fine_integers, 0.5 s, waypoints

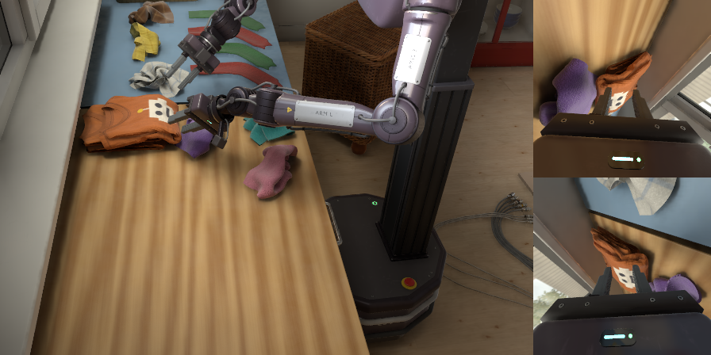R 596 -135 853, 72 42 -56, -65 11 -75, 37. L 596 78 854, 73 -43 -54, 64 14 76, 37. Base. Camera 588 1306 1717, -13 -75 -65, -99 15 3
59642,-13515,85349,-16106,14738,-3482,3695,59576,7820,85402,15781,14676,3341,3740,0,0,0

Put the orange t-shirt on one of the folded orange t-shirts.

59851,-14109,89431,-13263,19641,-1137,3995,59609,8383,89332,11388,19948,1338,4040,1,0,0
